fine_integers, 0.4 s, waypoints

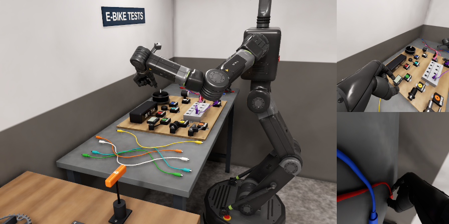R 211 -588 832, -78 -9 -63, 10 -99 2, 10, tips 14 29 124, 15 65 126, 6 44 75, -10 40 65, -21 39 60. L 438 399 1113, -29 -49 -82, -87 50 1, 10, tips 15 -29 125, 15 -64 126, 6 -44 74, -10 -40 66, -21 -39 60. Base. Camera -69 1474 1421, 35 -87 -35, -93 -36 -2
21149,-58770,83166,27747,1250,-13300,1002,1442,2931,12381,1510,6485,12586,647,4381,7456,-982,3984,6550,-2147,3876,5951,43809,39913,111251,12963,-22383,3982,1012,1490,-2892,12463,1549,-6429,12566,611,-4380,7444,-1000,-4012,6628,-2130,-3920,5967,0,0,0

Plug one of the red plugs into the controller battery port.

21136,-58803,83104,27747,1255,-13275,156,1509,3444,12443,1619,5577,12508,642,4394,7461,-985,3999,6479,-2072,3870,5868,43823,39898,111247,12963,-22387,3986,1027,1486,-2885,12464,1491,-6447,12581,606,-4368,7440,-1004,-4015,6632,-2057,-3925,5923,3,1,-1
